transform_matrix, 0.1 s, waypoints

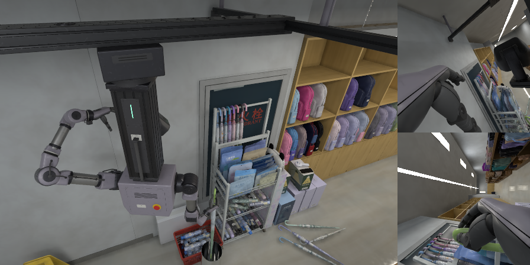R 371 -391 1140, 73 0 68, 1 -100 0, 8, tips 15 34 124, 21 58 125, 5 57 125, -11 53 122, -30 54 109. L 202 213 1924, 34 -47 -81, -69 46 -55, 96, tips 15 12 123, 26 -105 124, 5 -106 125, -16 -106 122, -40 -102 103. Base. Camera -884 -324 2579, 84 5 -55, 6 -100 1
right matrix: -0.682 0.006 0.731 0.371 -0.005 -1.000 0.004 -0.391 0.731 -0.001 0.682 1.140; gripper: 0.008; thumb: 0.015 0.034 0.124; index: 0.021 0.058 0.125; middle: 0.005 0.057 0.125; ring: -0.011 0.053 0.122; little: -0.030 0.054 0.109
left matrix: -0.637 -0.693 0.336 0.202 -0.751 0.460 -0.474 0.213 0.174 -0.555 -0.814 1.924; gripper: 0.096; thumb: 0.015 0.012 0.123; index: 0.026 -0.105 0.124; middle: 0.005 -0.106 0.125; ring: -0.016 -0.106 0.122; little: -0.040 -0.102 0.103
base: 0.000 0.000 0.000

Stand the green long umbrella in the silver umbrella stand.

right matrix: -0.681 0.004 0.732 0.366 -0.013 -1.000 -0.006 -0.392 0.732 -0.013 0.681 1.134; gripper: 0.000; thumb: 0.020 0.063 0.111; index: 0.020 0.037 0.115; middle: 0.005 0.047 0.120; ring: -0.011 0.054 0.122
left matrix: -0.632 -0.698 0.336 0.202 -0.754 0.455 -0.474 0.214 0.178 -0.553 -0.814 1.924
base: -0.001 0.000 0.000
